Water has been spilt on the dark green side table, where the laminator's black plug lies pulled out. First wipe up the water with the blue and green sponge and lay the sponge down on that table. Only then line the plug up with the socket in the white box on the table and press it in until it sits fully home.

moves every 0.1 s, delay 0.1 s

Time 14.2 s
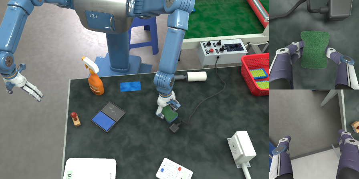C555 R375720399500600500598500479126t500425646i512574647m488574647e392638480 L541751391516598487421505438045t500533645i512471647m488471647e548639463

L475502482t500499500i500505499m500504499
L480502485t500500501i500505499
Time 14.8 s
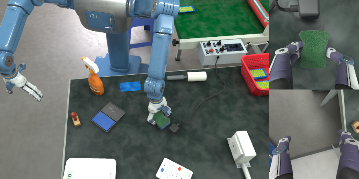C555 R375720399500600500598500479126t500425646i512574647m488574647e392638480 L531751384516598487421505438048t500534645i512469647m488469647e533639456

Lt500497500i500508499m500508499
L499501500t500495500i500510499m500510499
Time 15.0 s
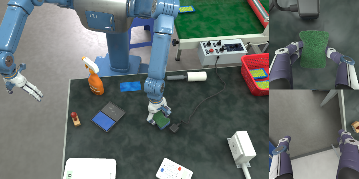C555 R375720399500600500598500479126t500425646i512574647m488574647e392638480 L531751384516598487421504439047t500534645i512469647m488469647e533639456

L499499500
L497497499i500509499m500508499
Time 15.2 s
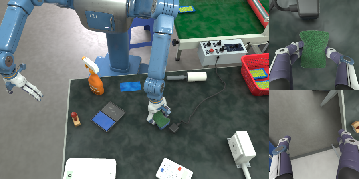C555 R375720399500600500598500479126t500425646i512574647m488574647e392638480 L531751384516598487421504439045t500532645i512470647m488470647e533639456

L492493498499498500500t500498500i500506499m500506499
L485489496499497500500t500498500
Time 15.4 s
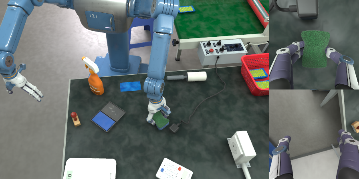C555 R375720399500600500598500479126t500425646i512574647m488574647e392638480 L530750383516598487421504438044t500533645i512472647m488472647e533639456

L477487493500496500500t500498499i500504499m500504499
L471490491500495500500t500498499
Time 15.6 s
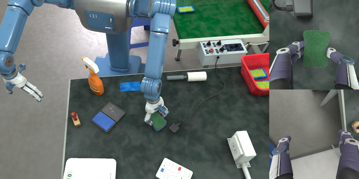C555 R375720399500600500598500479126t500425646i512574647m488574647e392638480 L527748382516598487423504436045t500535646i512472647m488472647e529638456

L469496490500494500500i500503499m500503499
L471502491499494500500t500497500m500503500
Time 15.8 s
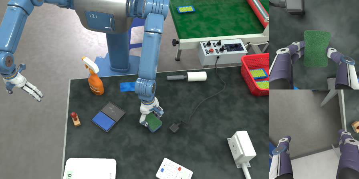C555 R375720399500600500598500479126t500425646i512574647m488574647e392638480 L520746380517598488426504433047t500536645i512472647m488472647e523638455

L479506494499496500500
L486507497t500495499i500504499
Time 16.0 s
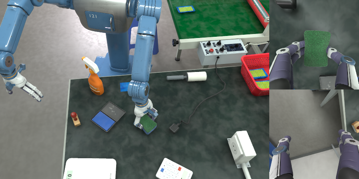C555 R374720399500600500598500479126t500425646i512574647m488574647e392638480 L514747377518598488428504430048t500537646i512472647m488472647e517640453

L493506500500499501500t500493499i500505499m500505499
L498503501
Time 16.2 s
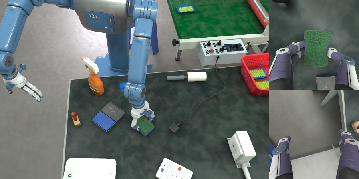C555 R375720399500600500598500479126t500425646i512574647m488574647e392638480 L512749377518598488429504430048t500537646i512472647m488472647e513641452

L501501501
Lt500496499i500504499m500504499
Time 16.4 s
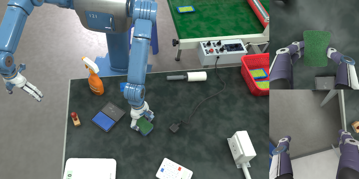C555 R375720399500600500598500479126t500425646i512574647m488574647e392638480 L511749376517598488429504430046t500536645i512472647m488472647e513642452

Lt500497500
Lm500503500
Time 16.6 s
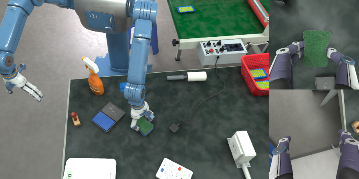C555 R375720399500600500598500479126t500425646i512574647m488574647e392638480 L511749376517598488429504430046t500536645i512472647m488472647e513642452

Lt500497500i500503500
Lt500502500i500496500m500496500
